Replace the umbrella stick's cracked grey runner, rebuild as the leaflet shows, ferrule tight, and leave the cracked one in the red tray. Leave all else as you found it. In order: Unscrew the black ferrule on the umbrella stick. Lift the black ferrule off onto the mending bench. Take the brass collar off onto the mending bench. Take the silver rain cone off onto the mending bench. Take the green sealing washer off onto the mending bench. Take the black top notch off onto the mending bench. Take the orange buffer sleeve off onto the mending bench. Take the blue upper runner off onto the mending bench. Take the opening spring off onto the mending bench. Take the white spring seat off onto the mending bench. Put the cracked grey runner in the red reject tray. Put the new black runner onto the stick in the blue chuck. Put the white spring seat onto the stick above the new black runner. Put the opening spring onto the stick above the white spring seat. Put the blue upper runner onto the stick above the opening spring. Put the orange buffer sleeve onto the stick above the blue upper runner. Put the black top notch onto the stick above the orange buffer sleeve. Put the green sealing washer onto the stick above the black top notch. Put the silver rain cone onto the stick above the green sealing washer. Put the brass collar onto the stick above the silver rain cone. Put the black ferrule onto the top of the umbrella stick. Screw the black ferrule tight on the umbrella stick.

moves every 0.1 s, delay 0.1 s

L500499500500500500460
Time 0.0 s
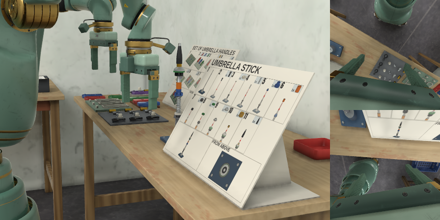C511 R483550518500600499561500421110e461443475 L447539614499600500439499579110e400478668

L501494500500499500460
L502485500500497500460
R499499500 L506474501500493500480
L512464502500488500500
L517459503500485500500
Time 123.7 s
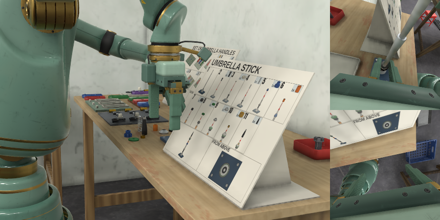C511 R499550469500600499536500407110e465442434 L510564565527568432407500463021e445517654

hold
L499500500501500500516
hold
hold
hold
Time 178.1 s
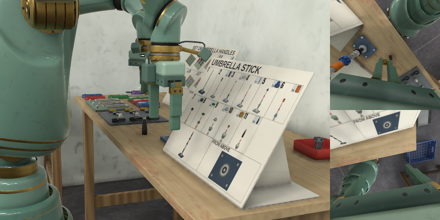C511 R499550469500600499536500407110e465443434 L486550577500600500417500555014e459474642

L521448491
L525451488
L532460485
L537471483
L533488485
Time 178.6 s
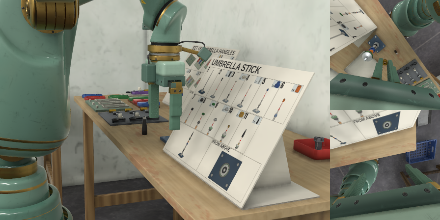C511 R499550469500600499536500407110e465442434 L499524572500600500417500555014e459460632

L525502489
L513510495
L505512498
L500512500
L499510500
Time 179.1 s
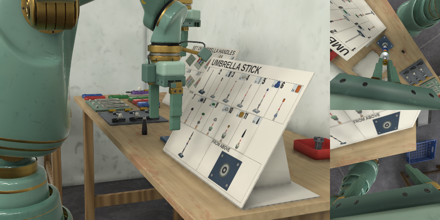C511 R499550469500600499536500407110e465442434 L510523567500600500417500555014e464462622

L500506500
hold
hold
hold
L499504500
L499509500
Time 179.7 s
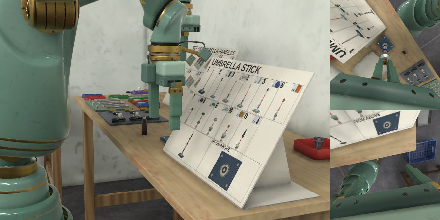C511 R499550469500600499536500407110e465442434 L510526567500600500417500555014e464463623

L500509501
L500506501
hold
hold
L500501500
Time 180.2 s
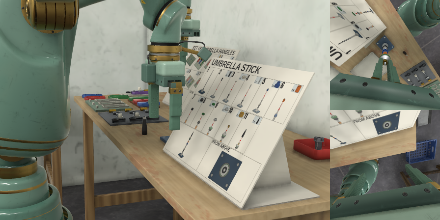C511 R499550469500600499536500407110e465442434 L510529567500600500417500555014e465465623

hold
L500501500500500500519
hold
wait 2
L499498500
L499494500
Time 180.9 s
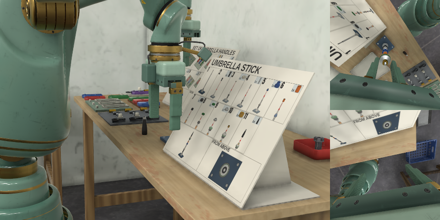C511 R499550469500600499536500407110e465442434 L510530567500600500417500555033e465465623

L499489500
L499484500
L498482501
L492484506500498500500
L486488513500494500500
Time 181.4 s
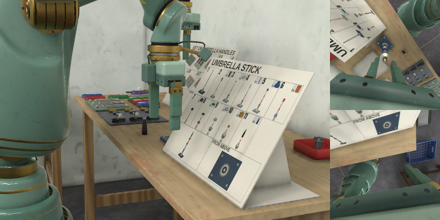C511 R499550469500600499536500407110e465442434 L509524567500600500417500555033e464462623

L481492517500488500500
L479495518500483500500
L479499519500481500500
L479504519500480501500
L480509517500480501500
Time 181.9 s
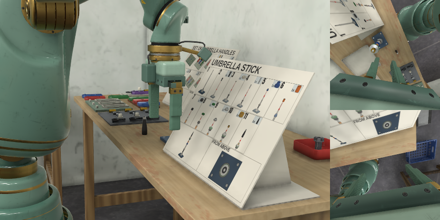C511 R499550469500600500536500407110e465443434 L500520575501600500406501535033e458459634

L482513515500480501500
L484517514500480501500
L485520513500480500500
L487522511500481500500
L489523510500481500500
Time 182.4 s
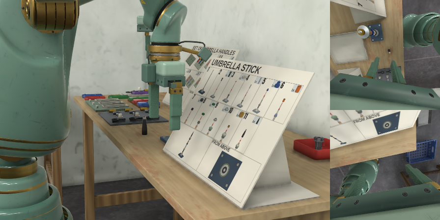C511 R499550469500600500536500407110e465443434 L491528583500600500400500498033e453463645

L490525508500480501500
L491526507500480501500
L493526507500480500500e500521509
L494526506500480500500
L494526504500481500500
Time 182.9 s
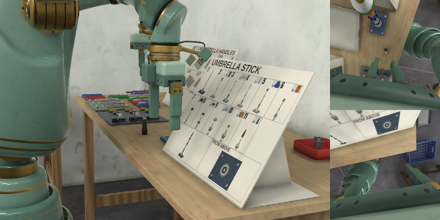C511 R499550469500600500536500407110e465442434 L486540587500600500406500466033e453472650

L495527504500481500500
L496527503500480500500
L497527503500480500500
L497528502500481500500
L498529502500483500500
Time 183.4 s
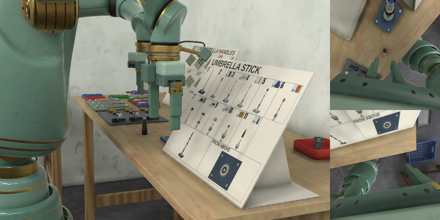C511 R499550469500600499536500407110e465442434 L484556590500600500427500432033e453482653

L498530501500489500500
L499527501
L499517500
hold
hold
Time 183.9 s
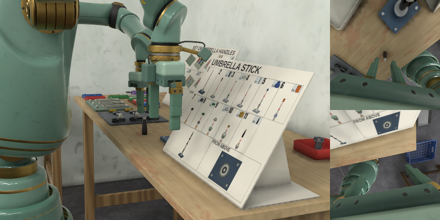C511 R499550469500600499536500407110e465442434 L483570590499600500439499421033e454492652

hold
L500511500
L500523501
L499532501
L499533501
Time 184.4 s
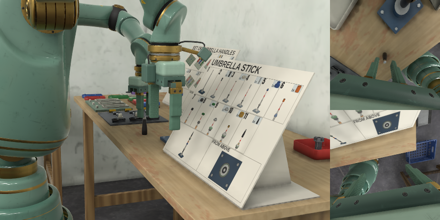C511 R499550469500600499536500407110e465442434 L483573590499600500439499421033e454495652

L500527500
L500518500
L500509500
hold
hold
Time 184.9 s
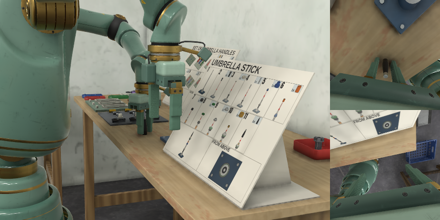C511 R499550469500600499536500407110e465442434 L483587590499600500439499421033e454503650

L499499500
L499499500500500499476
hold
hold
hold
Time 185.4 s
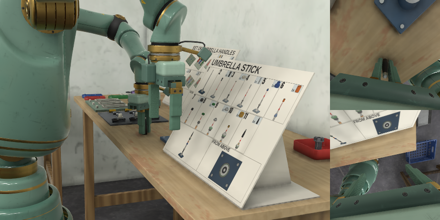C511 R499550469500600499536500407110e465442434 L483587590500600500439500421016e454503651

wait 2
L500490500
L500480500500499500500
L501472499500493500500
L501469498500486501500
L502466498500481501500
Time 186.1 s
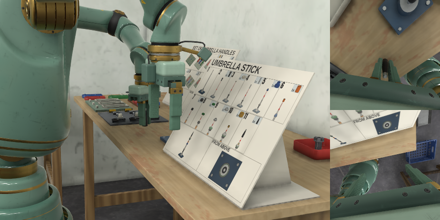C511 R499550469500600499536500407110e465442434 L483580590501600500442500419016e454499652

L502465498500480500500
L503465497500480500500
L504466496500481501500
L505466494500481501500
L506466494500480500500
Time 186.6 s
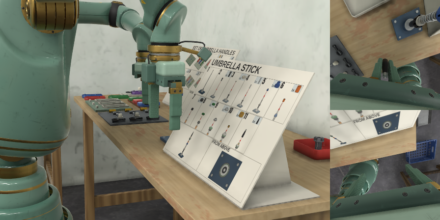C511 R499550469500600499536500407110e465442434 L485560589500600500477500403016e454491653

L507466493500480500500
L507466493500481500500
L508467492500481500500
L510468491500480501500
L511469490500480501500
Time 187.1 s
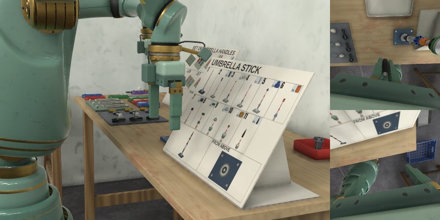C511 R499550469500600499536500407110e465442434 L489542585500600500514500401016e455483650

L511469488500481500500
L513470487500481499500
L514471486500480500500
L516473485500480500500
L518475484500481500500
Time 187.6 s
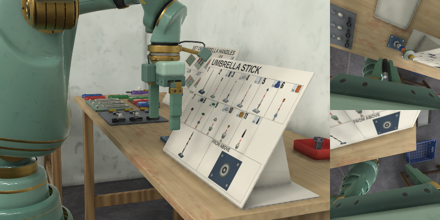C511 R499550469500600499536500407110e465442434 L497526578500600500549500413016e459475642

L519479482500481500500
L521482481500481500500
L521489481500487500500
L519494482500494499500
L511498489
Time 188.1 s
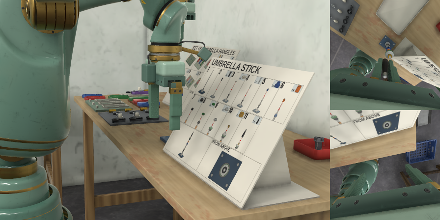C511 R499550469500600499536500407110e465442434 L507518569499600500572501431016e464469628

hold
L500500501
hold
L500502500
L500512500
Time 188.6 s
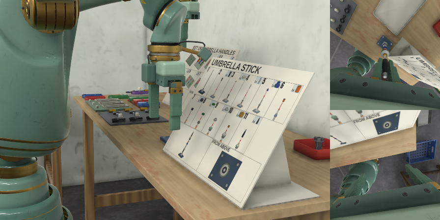C511 R499550469500600499536500407110e465442434 L510517567500600500573500431016e466469624

L500521501
L500521502
L500515501
L499507500
hold
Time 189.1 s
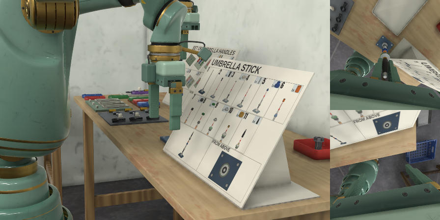C511 R499550469500600499536500407110e465442434 L510525567500600500572500431016e467474625

hold
hold
L500500501500523500500
L500500501500546500500
L500501501500555500500
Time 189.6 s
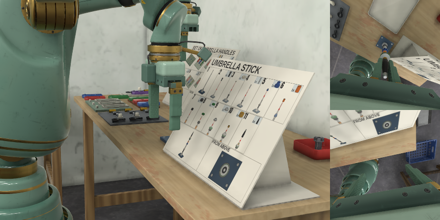C511 R499550469500600499536500407110e465442434 L510526567500600500564500423016e467474625

L500501501500556500500
L500500501500557499500
L500500501500557499500
L500500501500556499500
L500500501500556499500
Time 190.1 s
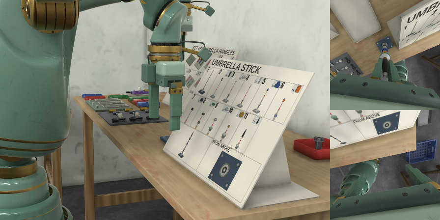C511 R499550469500600499536500407110e465443434 L510526567500600500458500409016e466470625

L500500501500557499500
L500500501501557499500
L500500501501556499500
L500500501500556499500
L500500501500557499500e500499500
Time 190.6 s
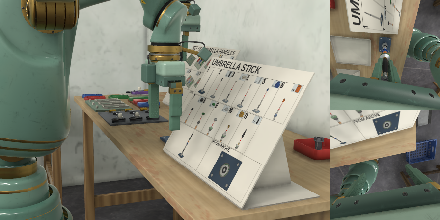C511 R499550469500600499536500407110e465442434 L510526567500600500402500478016e465466624

L500500501500556499500
L500500501500556499500
L500500501500556499500
L500500501500556499500
L500500501500556499500
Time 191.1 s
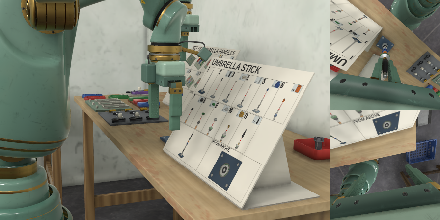C511 R499550469500600499536500407110e465443434 L510526567499600500439500579016e465465624

L500500501500556499500
L500500501500553499500
L500500501500534499500
L500500501500513499500
hold
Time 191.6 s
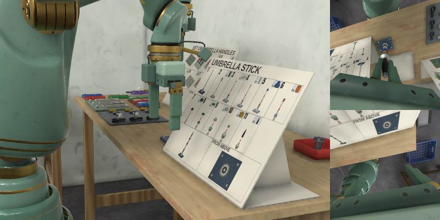C511 R499550469500600499536500407110e465443434 L510526567499600500515500599016e464463623

hold
L500500501500500499514
hold
hold
hold
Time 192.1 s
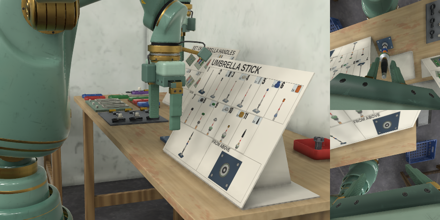C511 R499550469500600499536500407110e465443434 L510526568500600500516500599030e464463623

L499499500500487500500
L500499500500465501500
L500500500500450501500
L499500499500445500500
L499499500500444500500
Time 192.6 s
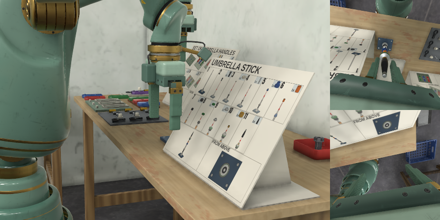C511 R499550469500600499536500407110e465443434 L510526567499600500464499593030e464464623

L499499500499443500500e502506502
L500500500499443500500
L500500500500444500500
L500499501500444500500
L499499500500444500500
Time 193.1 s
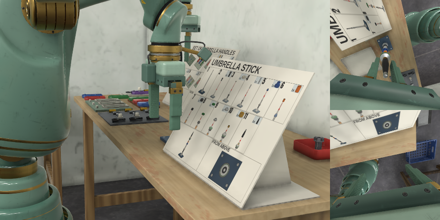C511 R499550469500600499536500407110e465442434 L510526567500600500401500516030e465466624

L499500500500444500500
L499500500500444500500
L500499500500444500500e502509502
L500499500500444500500
L500500500500443500500
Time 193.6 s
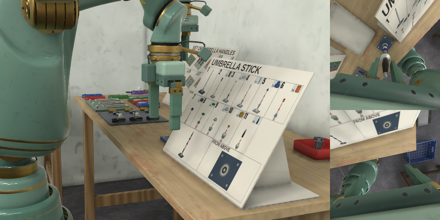C511 R499550469500600499536500407110e465442434 L510526567500600500428500431030e465468625

L499500500500443500500
L499499500499444500500
L500499501499444500500
L499500501500444501500
L499500500500444501500
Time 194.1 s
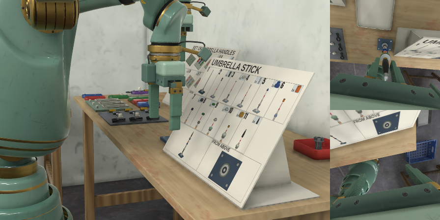C511 R499550469500600499536500407110e465442434 L510526568500600500533500405030e466472626

L500500499500444500500
L500500500500444500500
L499499500500444500500
L499499500500444501500
L499500500500444501500e502512500
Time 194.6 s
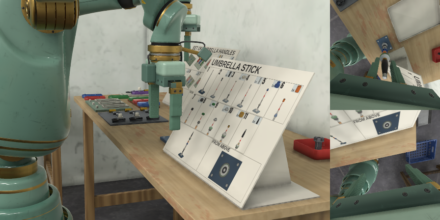C511 R499550469500600499536500407110e465442434 L510526567500600500598500479030e467476626

L500500500500444500500
L500500500500444500500
L499499500500444500500
L499500500500456501500
L499500500500478500500
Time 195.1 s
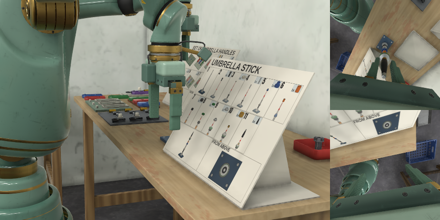C511 R499550469500600499536500407110e465442434 L510526567500600500569500572030e468481626

L500500500500494500500
hold
hold
L499499500500500500478
hold
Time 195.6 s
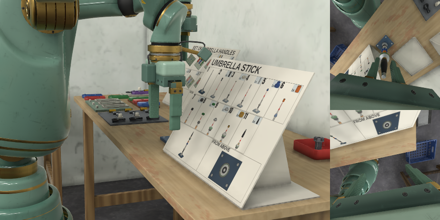C511 R499550469500600499536500407110e465442434 L510526567500600500561500579030e468482625

hold
hold
L501499501500513499500
L501499501500535499500
L501499501500550499500
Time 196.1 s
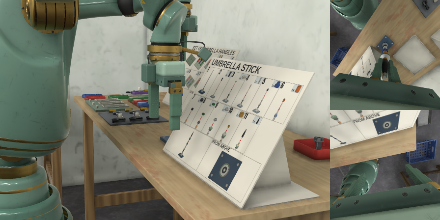C511 R499550469500600499536500407110e465442434 L509526567500600500571500571017e468482625

L501499501500556499500
L501499501500557499500
L500499501500557499500
L500499501500557499500
L500499501500557499500
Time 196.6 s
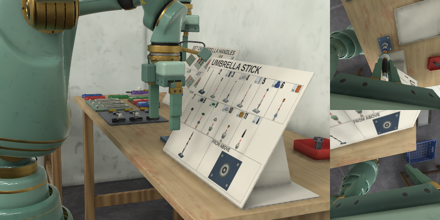C511 R499550469500600499536500407110e465442434 L510526567499600500597501478017e467476625

L500499501500557499500e499495500
L500499501500557499500
L500499501500557499500
L500499501500556499500
L500499501500556499500
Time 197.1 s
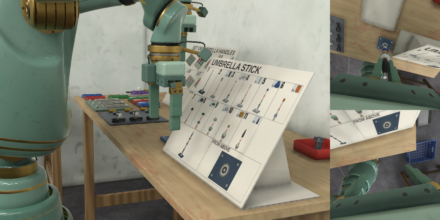C511 R499550469500600499536500407110e465442434 L510526567499600501530501405017e466472625

L500499501499557499500
L500499501499557499500
L500499501499557499500
L500499501500557499500
L500499502500557499500
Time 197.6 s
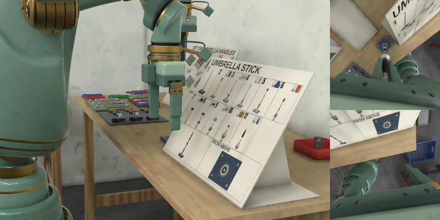C511 R499550469500600499536500407110e465442434 L510526567499600500434500425017e466469624

L500499502500556499500
L500499502500556499500
L500499502500557499500
L500499502500557499500
L500499502500556499500
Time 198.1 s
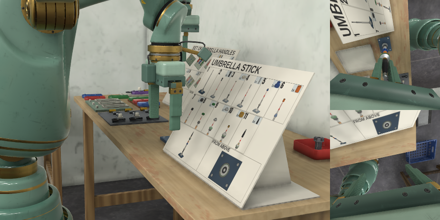C511 R499550469500600500536500407110e465442434 L510526567500600500402500518017e465466624

L500499502500556499500
L501499502500557499500
L501499501500557499500
L501499501500557499500
L501499501500557499500
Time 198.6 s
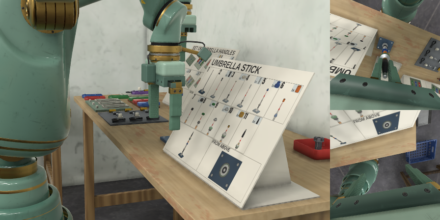C511 R499550469500600499536500407110e465442434 L509526567499600500465499594016e464464623

L501499501500544499500
L501499501500522499500
hold
hold
L501499501499500499514
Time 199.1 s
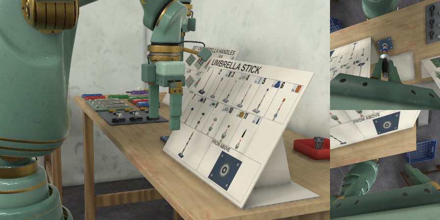C511 R499550469500600499536500407110e465442434 L509526567499600501515500599016e464463622

hold
L501499501500500499500
hold
L499500500500496500500
L499500500500477500500e501506502
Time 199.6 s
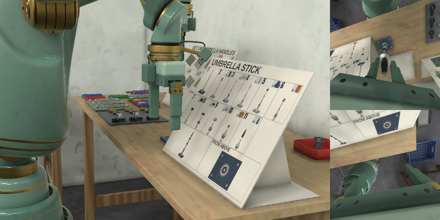C511 R499550469500600499536500407110e465442434 L510526567500600500515500599030e464463623

L499499500500457500500
L500499500500446500500
L500499500500444500500
L499500500499444500500
L499500500499444500500
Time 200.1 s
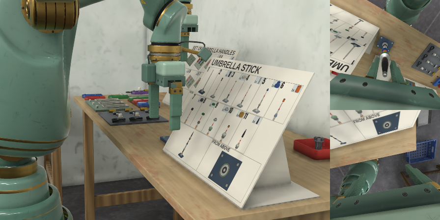C511 R499550469500600499536500407110e465442434 L510526567500600501437499578030e465465623

L500500500500443500500
L500499500500443500500
L499499500500444500500
L499500500500444500500
L499500500499444500500
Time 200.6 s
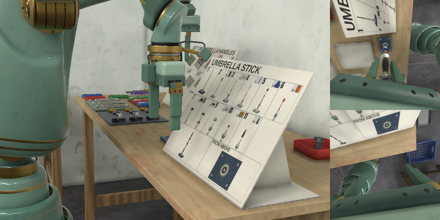C511 R499550469500600499536500407110e465442434 L510526567500600500400500496030e465466624

L500499500499444500500
L500499500500444500500
L499500500500444501500
L499500500500444500500e502509502
L500499501500443500500
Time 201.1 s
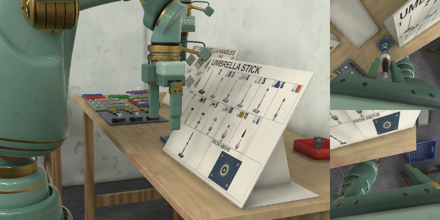C511 R499550469500600499536500407110e465442434 L510526567500600500461500408030e465468625

L500500500500443500500
L500499500500444500500
L499500500500444501500
L499500500500444500500
L499500500500444500500
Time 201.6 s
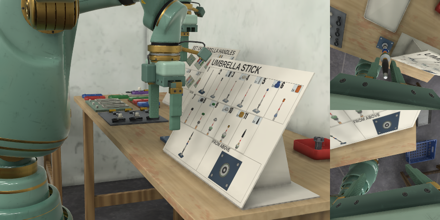C511 R499550469500600499536500407110e465442434 L510526567500600500560500420030e466472625

L499500500500444500500
L500500500500444500500
L499499500500444501500
L499499500499444501500e502514501
L500500500500444500500
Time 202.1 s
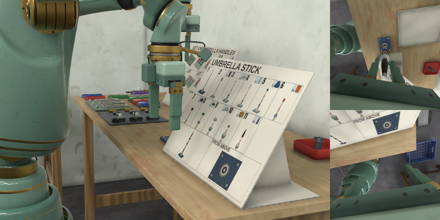C511 R499550469500600499536500407110e465442434 L510526567500600500600500510030e467476626

L500500500500444500500
L499500500500447500500
L499500500500466500500
hold
hold
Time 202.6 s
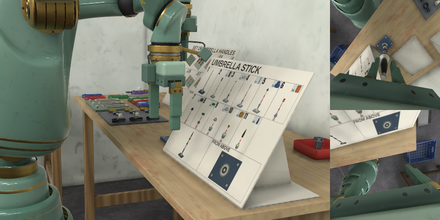C511 R499550469500600499536500407110e465442434 L510526567500600500562500578030e468482626

hold
L500499500500500500478
hold
hold
hold
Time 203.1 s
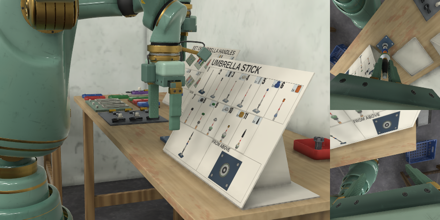C511 R499550469500600499536500407110e465442434 L509526567500600500561500579017e468482625

L501499501500513499500
L501499501500535499500
L501499501500550499500
L501499501500556499500
L500499501500557499500
